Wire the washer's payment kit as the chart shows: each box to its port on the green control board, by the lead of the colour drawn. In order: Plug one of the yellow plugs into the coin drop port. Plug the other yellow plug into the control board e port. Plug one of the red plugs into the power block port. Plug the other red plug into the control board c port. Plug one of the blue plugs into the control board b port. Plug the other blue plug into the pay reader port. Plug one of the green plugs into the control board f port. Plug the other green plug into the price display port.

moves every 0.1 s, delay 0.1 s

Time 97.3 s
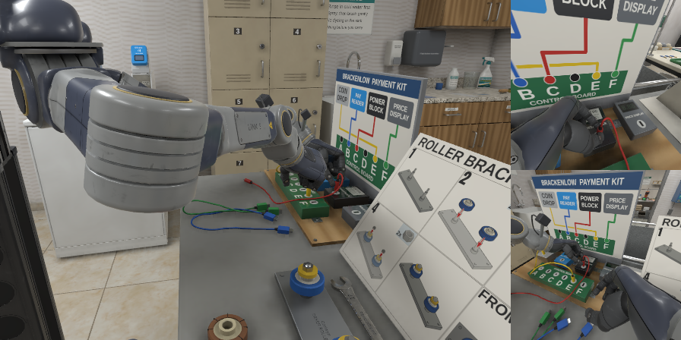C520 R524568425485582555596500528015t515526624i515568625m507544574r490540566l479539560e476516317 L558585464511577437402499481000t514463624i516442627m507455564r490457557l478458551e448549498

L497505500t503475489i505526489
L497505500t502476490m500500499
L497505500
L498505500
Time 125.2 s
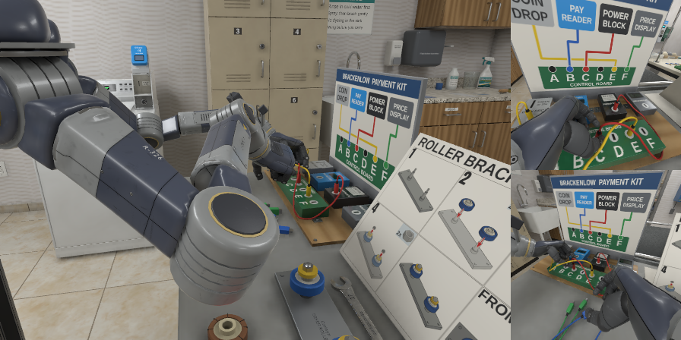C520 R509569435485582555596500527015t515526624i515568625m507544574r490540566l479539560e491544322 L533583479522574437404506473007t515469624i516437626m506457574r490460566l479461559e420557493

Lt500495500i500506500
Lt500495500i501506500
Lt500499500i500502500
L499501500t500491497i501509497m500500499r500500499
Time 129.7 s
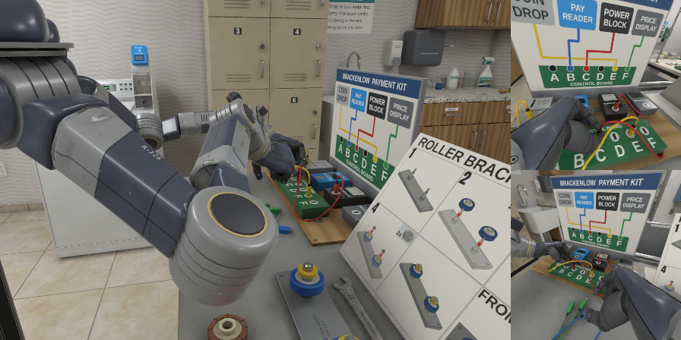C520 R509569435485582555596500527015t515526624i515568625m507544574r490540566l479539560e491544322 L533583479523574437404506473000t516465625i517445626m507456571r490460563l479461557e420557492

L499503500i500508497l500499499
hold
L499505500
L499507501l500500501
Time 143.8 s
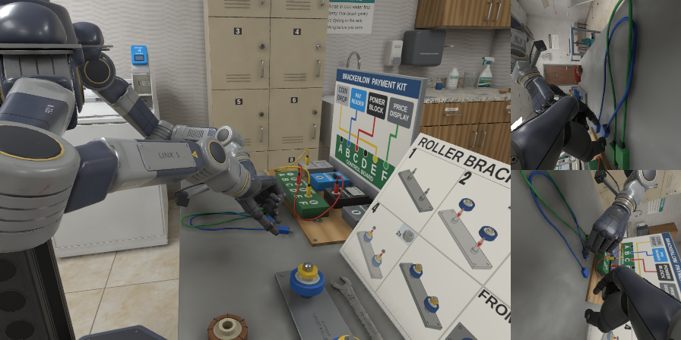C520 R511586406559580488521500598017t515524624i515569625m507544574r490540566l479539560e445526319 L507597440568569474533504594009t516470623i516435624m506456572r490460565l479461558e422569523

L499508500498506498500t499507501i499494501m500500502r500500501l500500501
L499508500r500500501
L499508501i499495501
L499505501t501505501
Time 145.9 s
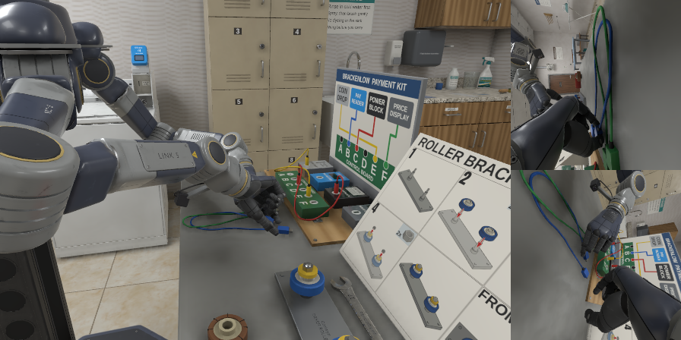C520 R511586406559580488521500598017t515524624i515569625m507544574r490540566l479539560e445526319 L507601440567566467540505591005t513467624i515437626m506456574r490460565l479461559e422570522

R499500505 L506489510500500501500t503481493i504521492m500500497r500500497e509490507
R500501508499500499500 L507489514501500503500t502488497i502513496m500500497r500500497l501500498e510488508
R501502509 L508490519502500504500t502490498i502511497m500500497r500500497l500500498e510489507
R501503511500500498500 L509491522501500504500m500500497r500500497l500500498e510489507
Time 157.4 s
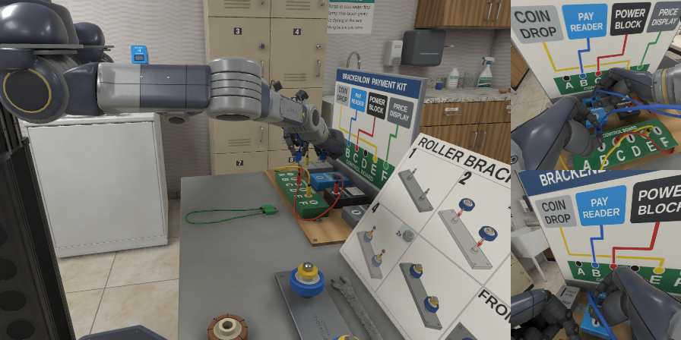C520 R553573491493573568599496515004t512534624i515562625m507545562r490544555l478542551e490513388 L534573491506584446404490473004t513466624i515438626m507455562r490457556l478458551e433547537

R496517499t503508498i501492498e499512504 L494517499
R495512499i501492498e499507503 L494512499500499500500
R496507499e499504502 L495508499
R497505499e499504502 L496504498
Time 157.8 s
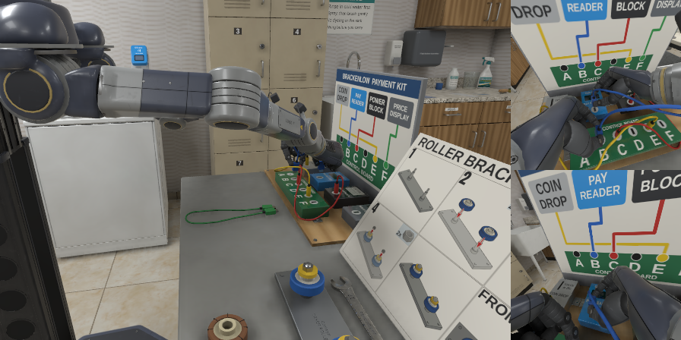C520 R553580491493573569599495515006t513533624i515562625m507545562r490544555l478542551e490517390 L532580490507584446405490472005t513466624i516437626m507455562r490457556l478458551e430551536

Re499502501 L497501499
hold
hold
L499499499
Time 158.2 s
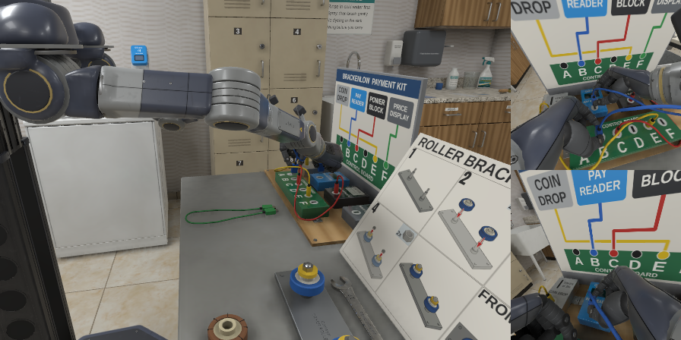C520 R553581491493573568599495515006t513533624i515562625m507545562r490544555l478542551e490518390 L532581490507584446405490472005t513466624i516437626m507455562r490457556l478458551e429553536

hold
hold
R497498498 L499499498
hold
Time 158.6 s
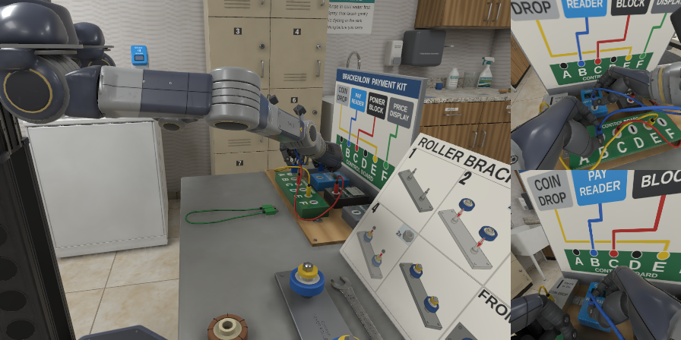C520 R553581491493573568599495515006t513533624i515562625m507545562r490544555l478542551e490518390 L532581490507584446405490472005t513466624i516437626m507455562r490457556l478458551e429552536

R497498499 L499499498
hold
hold
hold
R497500499 L499500500499500498500
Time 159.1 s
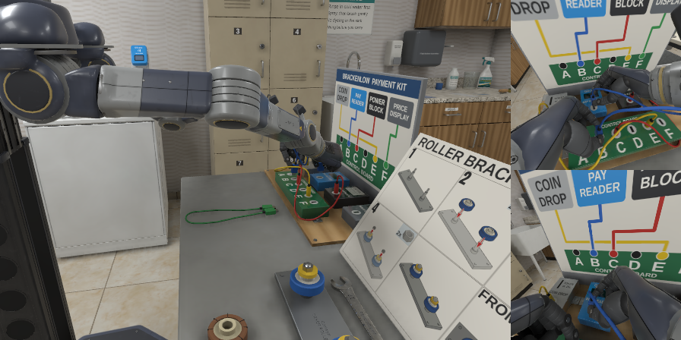C520 R552581490493573568599495515006t513533624i515562625m507545562r490544555l478542551e490517390 L532581490507584446405490472005t513466624i516437626m507455562r490457556l478458551e430553536

R497501499500500501500 L498501500497500496500
R498503499500500502500t501509497 L497503500494500495500e490509500
R498503499499500502500 L497503499493500493500
R498502499499500502500 L498503500494500494500
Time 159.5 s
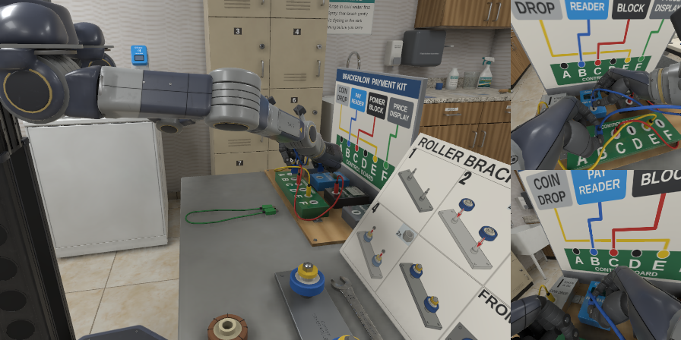C520 R552582490492572568599497515006t513533624i515562625m507545562r490544555l478542551e490518390 L531582490510581442404493473005t513466624i516437626m507455562r490457556l478458551e427555536

R497501500500500502500 L498502500496500496500
R498501499 L499501500498500498500
L499499499
hold
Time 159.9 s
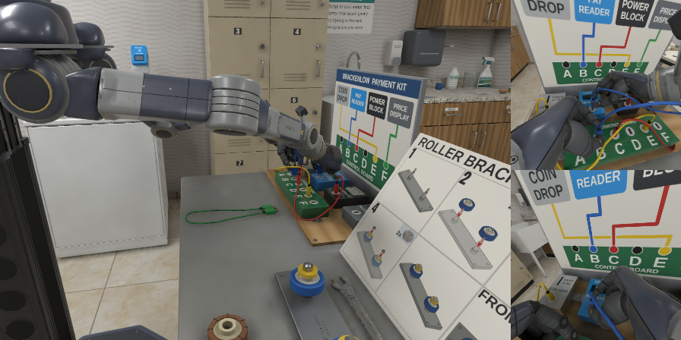C520 R552583490490573568599500515006t513533624i515562625m507545562r490544555l478542551e490520390 L531583490515576437404497473005t513466624i516437626m507455562r490457556l478458551e423559535

hold
R499499500499502500500 L499500498500500499500
R499500500499503500500 L498501498499501499500
R498501499 L498503499
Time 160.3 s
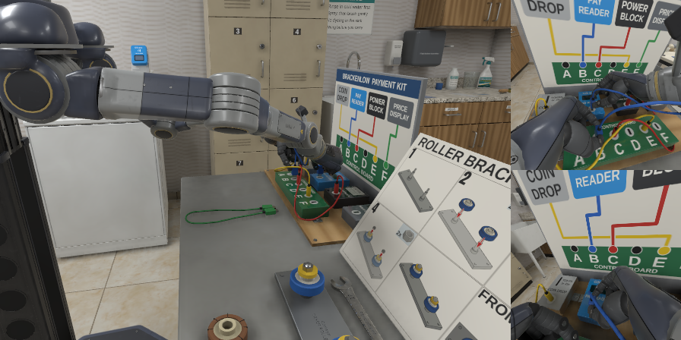C520 R552583490491573568599500513006t513533624i515562625m507545562r490544555l478542551e490520390 L531583489516576437404498473005t513466624i516437626m507455562r490457556l478458551e423559535

R498503499500501500500 L499503500
R498504499500501501500 L499503499
R498504499 L499503498
R498503499 L499504499
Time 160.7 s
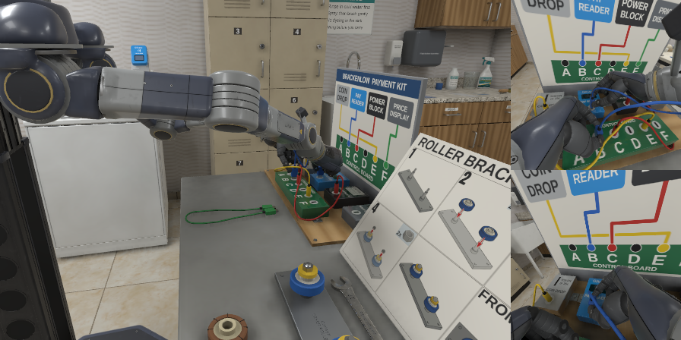C520 R552584490492573568599501511006t513533624i515562625m507545562r490544555l478542551e490519392 L531585489516575436404498474005t513466624i516437626m507455562r490457556l478458551e422560534

R497504500t501510498i502490497 L499504499t502488497i502513496
Rt503513496i502488496 Lt502486496i502515495
Rt503515495i502486495 Lt502484495i502518494
R498502499t503517494i502484494 Lt502481493i502519493
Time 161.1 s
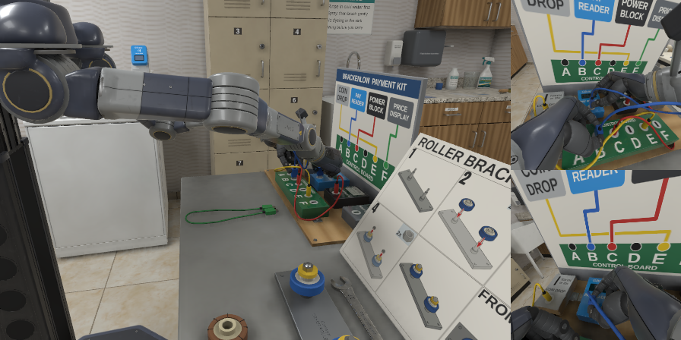C520 R552585490492573568599501511005t514533624i516562625m507545562r490544555l478542551e490520392 L531585489516575436404498474005t514466624i516438626m507455562r490457556l478458551e422561534

Rt503519493i503482493 Lt502479492i503521492
Rt503525490i504477490 L499503499t503474489i505527489
R497503500t504528488i505473488 L499504500497500500500t504471487i506530486
R497503500499500499500t504529488 L498506501495500499500t504470487i506531486
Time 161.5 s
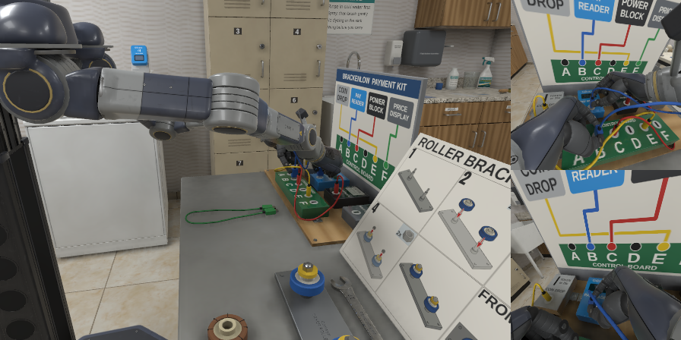C520 R552585490492573568599501511004t514534624i515561625m507545562r490544555l478542551e490520392 L531585489516575436403498474004t514465624i515438626m507455562r490457556l478458551e422561534

R497505499499500498500 L498508501497500498500
R497508500500500497500i505473488 L497509500500500498500t503471487
R496510500500500497500e499507501 L497511499501500498500
R496511500500500497500 L497513498501500498500
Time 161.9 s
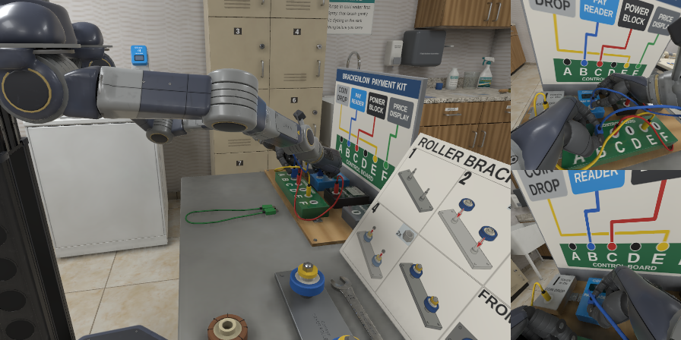C520 R552586490495573568599497511004t515534624i516561625m507545562r490544555l478542551e490519393 L531586490519571433404501474004t514465624i516438626m507455562r490457556l478458551e420563533

R496513499500500498500 L497514498501500498500
R496514500499500498500 L498516498502500499500
L498513498
Re499505503 Lt504472488i506532485
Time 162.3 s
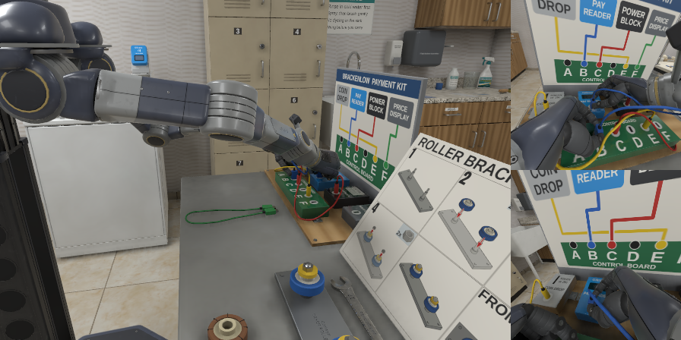C520 R552587490498573569599492511004t515535624i516562625m507545562r490544555l478542551e489523391 L531587490523571434404507473003t516464623i516437626m507455562r490457556l478458551e417565532

L498512498500501502500
hold
hold
R497507500t502522492i504478492 L498509498t501479492i504525490
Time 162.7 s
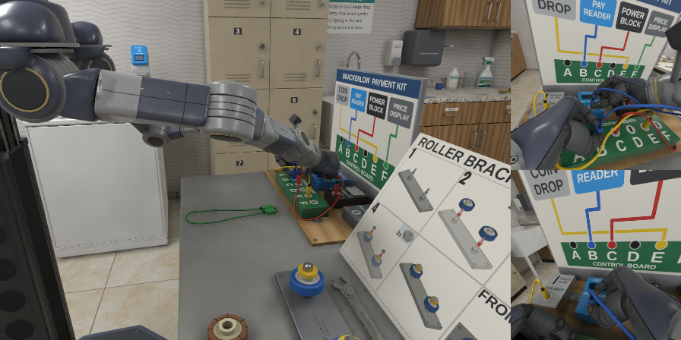C520 R552587490498573569599492511004t516535624i516562625m507545562r490544555l478542551e489523391 L531587490523571433404507474003t516464623i515437626m507455562r490457556l478458551e417565532

R498505500t501508498i501492498 L499507499t500493498i501509498
R498502500t500499500i499500500 L499504499501500502500t500501500i500499500
R498499501t499498500i498502500 L499502499t500502500i500498500
R498499500t499496500i499502500 L500500499t500503500i500497500
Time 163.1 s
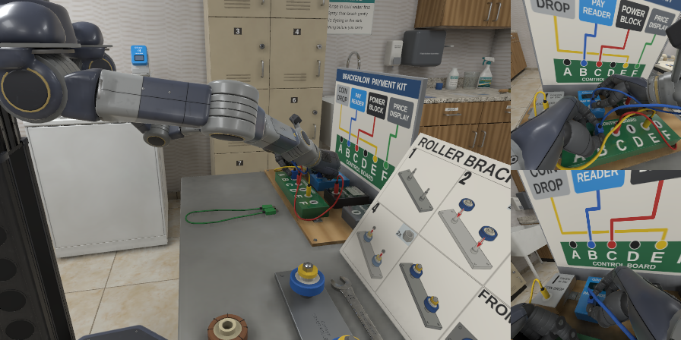C520 R552587490498573568599493511006t516533624i516564626m507545563r490544555l478542551e489523390 L531588490522572434404506474006t517466624i515435626m507455562r490457556l478458551e417565532

Rt499496500i500503500 Lt500504500i500497500
Rt499492500i499507499m500499505r500498504l501498504 Lt499509500i500494499m500501505r500502504l501502503
R498497498i499504500m500499506l500499503 L498497501t499509500i500496499m500501504l500501503
R498494494m499500506r500498506l501498506e501493497 L497495504t499506500m500502508r500502507l500501504
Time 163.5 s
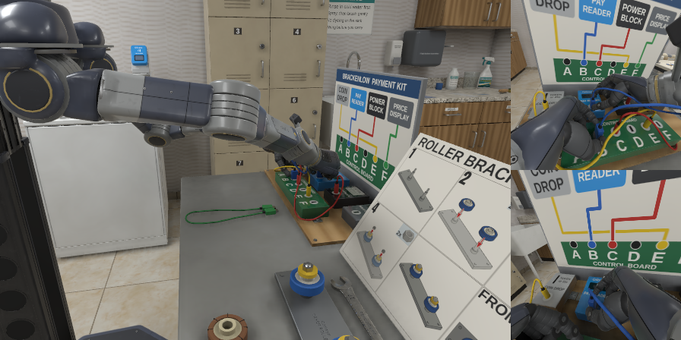C520 R552587490498573568599493511015t515527624i515569625m507544565r490542558l478541553e489522390 L531588490522572434404505474015t516473624i515430626m507456565r490458558l478459553e418565532

R499490490m499500506r500499503l500499503e502490493 L496491507m500501507r500500504
R499486487m500500502l500500503e502488489 L495485511m500500506r500500502l501502504
R499481484m500500502r500500502l500500502e502483485 L494480514i500501500m500500502r500500502e498491511
R501475482m500500502e501475486 L494474513t500500501m500499502l501501503e500488512
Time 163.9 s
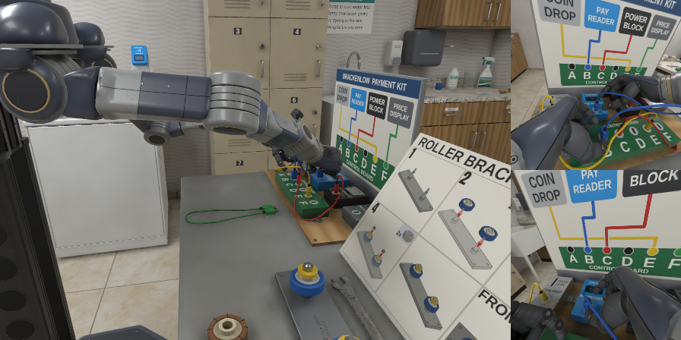C520 R552582486498573568599493511018t515524624i515570626m506544571r490541562l478540557e490519386 L530583494522572434404505473019t515477624i515429625m507457573r490459563l478461557e417564534

R504470482r500500502e500470489 L494469512r500500502e502487512
R505467482500499500500m500500502r500500502l501500501e498475485 L494466509501501500500r500500502
R503464481499497500500m500500502e498487479 L493464506501502501500l500500501
R500462479498493501500r500500502e496507469 L490465501503503502500
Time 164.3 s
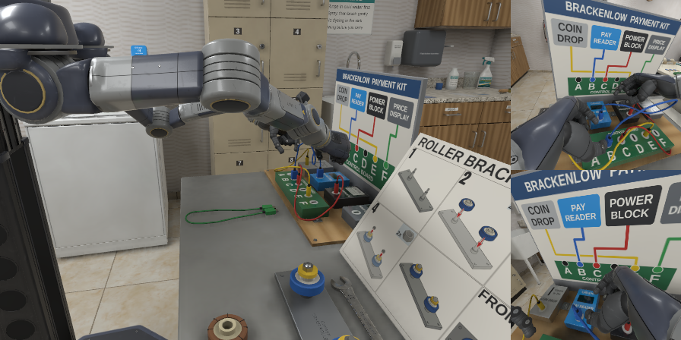C520 R555569478497574568599493511018t515524624i515570626m506543573r490541564l479540559e490508380 L527570499521572434403505474019t515477625i515430625m507456574r490459565l479461559e416559539

R496460477498489503500e496515469 L486468499505504503500e503488507
R494459475498486503500 L484471498505504504500e505481512
R491459475497485502500 L483472497506505504500
R483465473497486502500 L480477496506505504500
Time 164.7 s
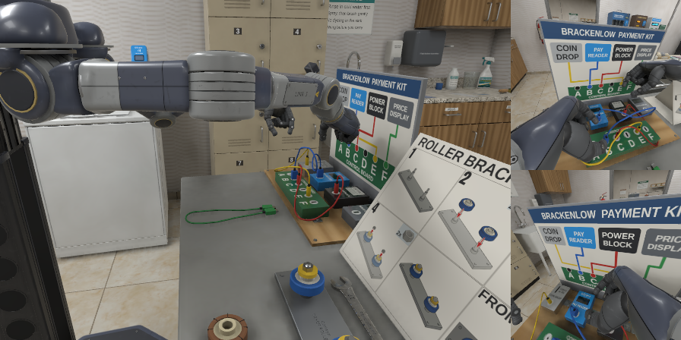C520 R553551468484575564596497528018t515524624i515570626m506543574r490541566l479540559e488510367 L521556499515578439402502480019t515477625i515430625m507456574r490459566l478461560e418552544

R474474471497488501500 L477483493506505503500
R464485468496490500500e486494466 L474489491505504502500
R455493465496491499500e482492462 L472494490505503501500
R450498464497492499500e477495459 L470498488505503501500
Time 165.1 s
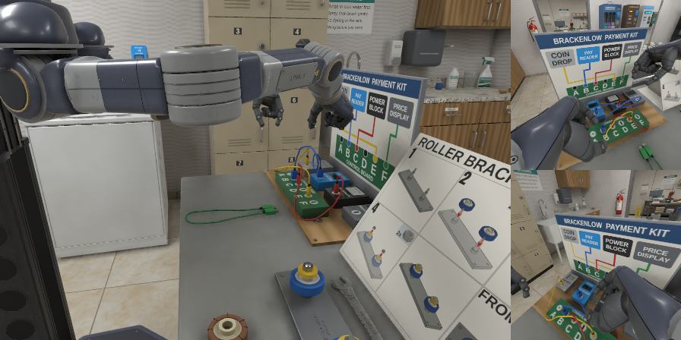C520 R540542455474579556590499543018t515524624i515570626m506543574r490541566l479540559e483507354 L511550497508583445401500486019t515477625i515430625m507456574r490459566l478461560e417546548

R449500464497492499500e473498459 L470499488505503501500
R450500466497492499500e471499462 L472500489505503501500
R454500469497493499500 L474500490504502501500
R466500477497495499500 L480500493503502501500
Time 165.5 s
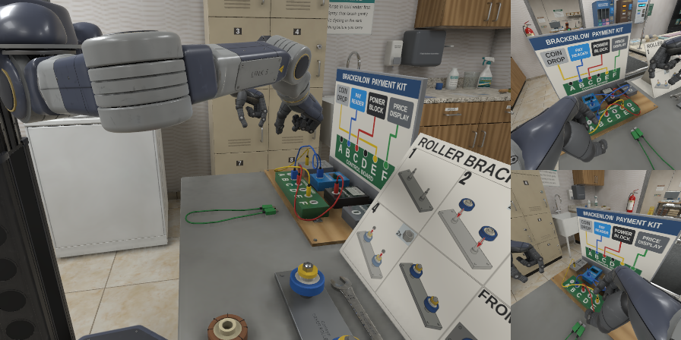C520 R518541440470582549585499553018t515524624i515570626m506543574r490541566l479540559e470505336 L498550492505587451401500490019t515477625i515430625m507456574r490459566l478461560e412546550

R478501485498496499500 L487500495
R489501493 L494500498501501500500
R496501498
hold
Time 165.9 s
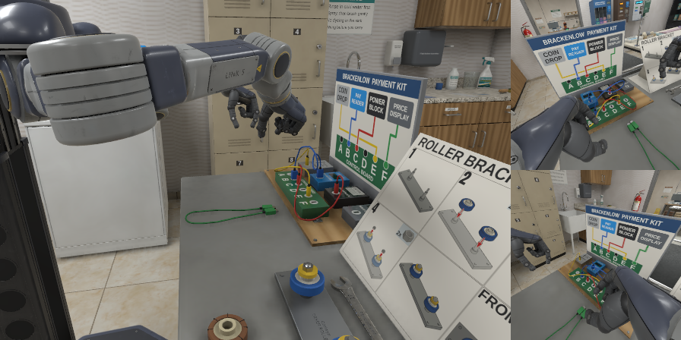C520 R509542434469583546582499557018t515524624i515570626m506543574r490541566l479540559e463506329 L494550491504588453400500491019t515477625i515430625m507456574r490459566l478461560e410547551

hold
hold
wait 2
R500500501
hold
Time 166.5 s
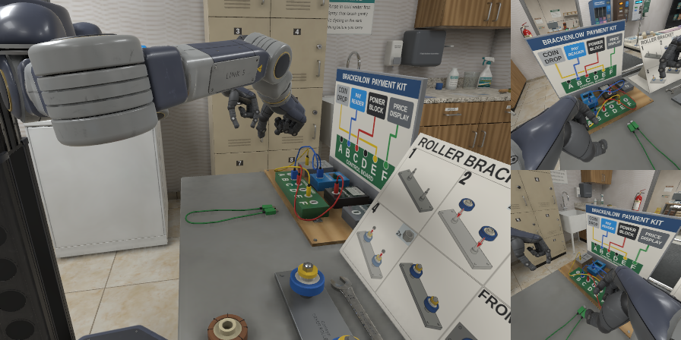C520 R509542434468583546582500557018t515524624i515570626m506543574r490541566l479540559e463506329 L494550491504588453400500492019t515477625i515430625m507456574r490459566l478461560e410547551

hold
hold
R499501500498498499500t500495501i500505500 L499501499502502500500
R499504501497496498500 L500503498504505500500e504493502
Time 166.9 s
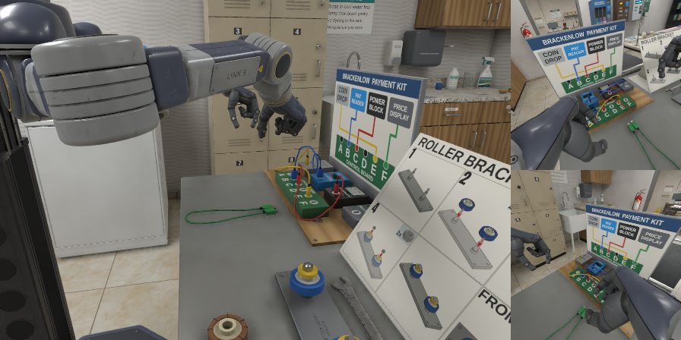C520 R510542434468583546582500557018t515524624i515570626m506543574r490541566l479540559e463506329 L494550491504588454400500492019t515477625i515430625m507456574r490459566l478461560e410547551

R499507504495493495500t500496500 L502506497506509501500
R499510505492490493500i500501500e511494511 L504509497509513500500
R499513506490487491500 L505512495512516499500
R499515507489486489500 L505514494514518498500
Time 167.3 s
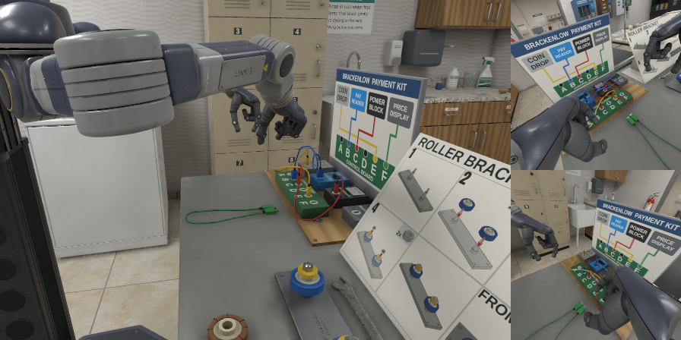C520 R510546436470590533574500567025t515519624i515575626m506543574r490541566l479540559e466505332 L495553490497593464400500508019t515477625i515430625m507456574r490459566l478461560e413543552

R498516507489485487500 L505514494515520497500
R498516507490484486500 L504515494515521496500
R497516507491484486500e511496515 L503515494515520494500
R497517507491484486500 L503516494514520493500
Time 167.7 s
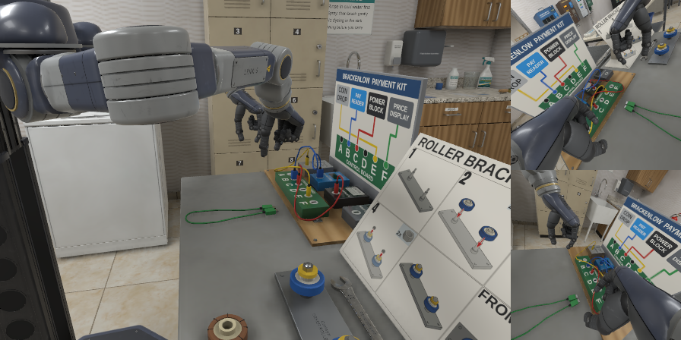C520 R510554438483598512556500583025t515519624i515575626m506543574r490541566l479540559e472504338 L497561488495599487407500538019t515477625i515430625m507456574r490459566l478461560e419540550

R497517507492484485500 L503516494513520493500e506496499
R497517507494485485500 L503516494513520492500
R496518506495485485500 L502515494512520490500
R496518505495484484500 L501516494511520489500
